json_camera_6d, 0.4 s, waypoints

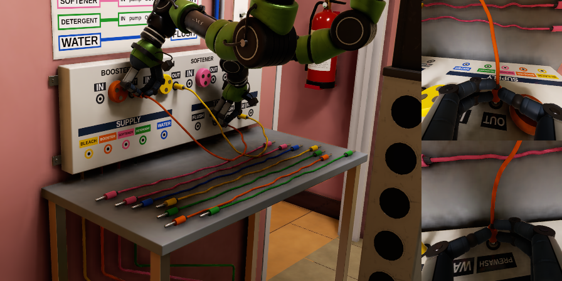R 40 -47 1761, -31 88 35, -59 11 -80, 4, tips 0 -9 126, 12 11 130, -12 13 132. L -175 -115 1481, -13 85 51, -71 28 -65, 3, tips 0 18 126, 12 -2 131, -12 -4 133. Base. Camera 530, 4 -96 -29
{"right": {"position": [0.040, -0.047, 1.761], "rotation": [0.750, 0.453, -0.482, -0.585, 0.114, -0.803], "gripper": 0.004, "thumb": [0.000, -0.009, 0.126], "index": [0.012, 0.011, 0.130], "middle": [-0.012, 0.013, 0.132]}, "left": {"position": [-0.175, -0.115, 1.481], "rotation": [0.692, 0.448, -0.566, -0.709, 0.276, -0.649], "gripper": 0.003, "thumb": [0.000, 0.018, 0.126], "index": [0.012, -0.002, 0.131], "middle": [-0.012, -0.004, 0.133]}, "base": [0.000, 0.000, 0.000]}

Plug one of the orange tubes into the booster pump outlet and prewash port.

{"right": {"position": [0.013, -0.060, 1.776], "rotation": [0.749, 0.459, -0.478, -0.583, 0.114, -0.804], "gripper": 0.000, "thumb": [0.000, 0.010, 0.111], "index": [0.012, -0.007, 0.118], "middle": [-0.012, -0.008, 0.118]}, "left": {"position": [-0.196, -0.129, 1.501], "rotation": [0.715, 0.446, -0.538, -0.684, 0.283, -0.673], "gripper": 0.000, "thumb": [0.000, -0.002, 0.113], "index": [0.012, 0.017, 0.116], "middle": [-0.012, 0.017, 0.116]}, "base": [0.000, 0.000, 0.000]}
